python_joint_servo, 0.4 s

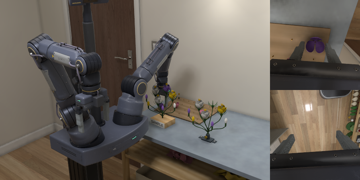R joints 23 -2 18 92 -19 89 -5, 358 -337 416, 0 0 -100, 0 100 0, 110. L joints 85 38 -33 94 43 41 -50, -76 618 43, 1 0 -100, -100 -1 -1, 54. Torso joints 575. Base. Camera 1239 -1062 973, -63 68 -36, 74 67 -4
right.servo_j([0.399, -0.043, 0.314, 1.600, -0.334, 1.553, -0.082])
right.gripper.move(0.110)
left.servo_j([1.491, 0.663, -0.579, 1.649, 0.758, 0.707, -0.870])
left.gripper.move(0.054)
torso.move(0.575)
base.move(0.000, 0.000, 0.000)

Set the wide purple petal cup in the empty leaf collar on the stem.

left.servo_j([1.491, 0.664, -0.578, 1.650, 0.760, 0.705, -0.871])
left.gripper.move(0.050)
